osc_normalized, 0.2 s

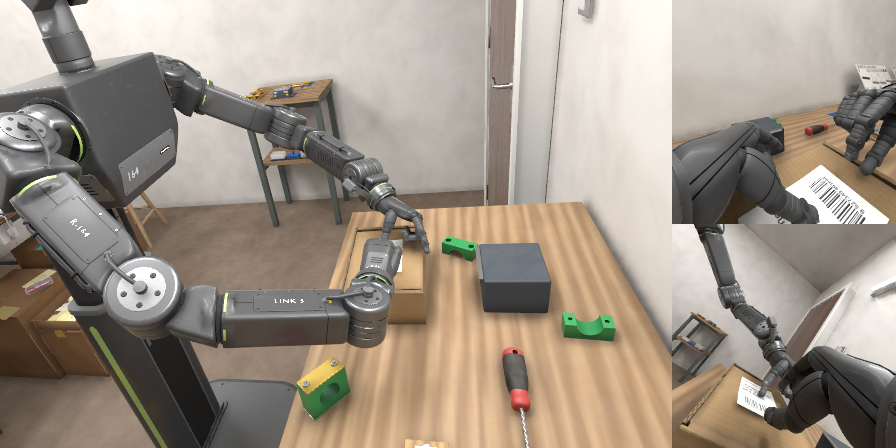R 560 -77 115, -3 72 -69, 13 69 71, 16, tips 14 18 105, 13 56 105, 5 36 62, -8 34 55, -18 33 50. L 606 -11 93, 0 -69 -73, -96 21 -20, 53, tips 17 5 104, 13 -84 105, 5 -37 62, -8 -34 56, -18 -33 50. Base. Camera 673 -723 589, -23 83 -50, 97 17 -16

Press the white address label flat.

[-0.009, -0.149, 0.108, 0.000, 0.000, 0.000, 0.70, 0.000, 0.000, 0.000, 0.000, 0.000, 0.000, 0.000, 0.000, 0.000, 0.000, 0.000, 0.000, 0.000, 0.000, 0.000, 0.004, -0.027, 0.080, 0.000, 0.000, 0.000, -0.32, -0.011, 0.000, -0.001, 0.000, 0.000, 0.000, 0.000, 0.000, 0.000, 0.000, 0.000, 0.000, 0.000, 0.000, 0.000, 0.000, 0.000, 0.000]
